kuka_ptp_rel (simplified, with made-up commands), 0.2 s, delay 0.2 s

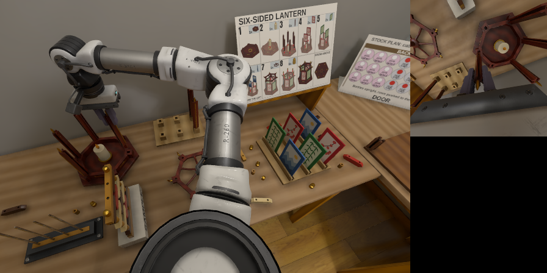R joints 13 98 -86 97 -82 93 -101, 663 306 226, 0 -1 -100, -10 99 -1, 17. Torso joints 676. Base. Head 0 52. Camera 245 0 680, 62 0 -79, 0 -100 0

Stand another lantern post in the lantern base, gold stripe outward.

PTP_REL {A1 0.04, A2 0.00, A3 -0.02, A4 -0.06, A5 0.01, A6 -0.02, A7 -0.11}
GRIP(0.0)
